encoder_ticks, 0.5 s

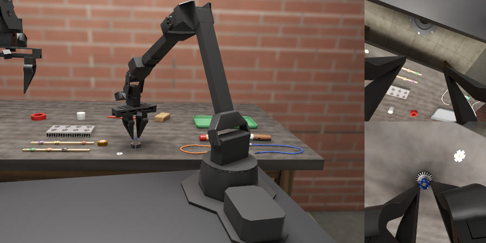R joints 26 25 98 1 56 0, 451 -279 42, 2 2 -100, -43 90 1, 19. L joints 61 31 48 1 104 63, 290 39 238, -5 4 -100, -3 100 4, 66. Camera -535 -228 392, 94 -20 -29, -20 -98 3
2342,2327,3165,2055,2686,2047,19,2746,2402,2598,2065,3232,2770,66

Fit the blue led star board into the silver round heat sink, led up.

2342,2351,3165,2059,2667,2044,18,2746,2402,2598,2065,3232,2770,66
